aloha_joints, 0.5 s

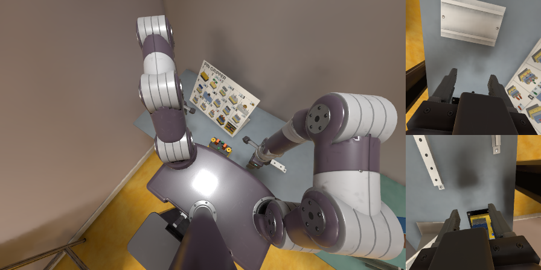R joints -29 12 49 119 1 1 118, 260 -77 193, 1 0 -100, -100 0 -1, 60. L joints 44 35 31 115 -5 -1 51, 264 386 149, 1 0 -100, 100 0 1, 66. Torso joints 909. Base. Camera -11 34 909, 31 22 -92, 57 -82 0
[0.770, 0.617, 0.538, 2.004, -0.090, -0.025, 0.892, 0.70, -0.508, 0.203, 0.847, 2.075, 0.024, 0.010, 2.055, 0.64, 0.909, 0.000, 0.000, 0.000]

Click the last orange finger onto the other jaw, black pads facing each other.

[0.770, 0.617, 0.537, 2.003, -0.090, -0.025, 0.892, 0.70, -0.498, 0.193, 0.860, 2.064, -0.026, 0.020, 2.094, 0.64, 0.909, 0.000, 0.000, 0.000]
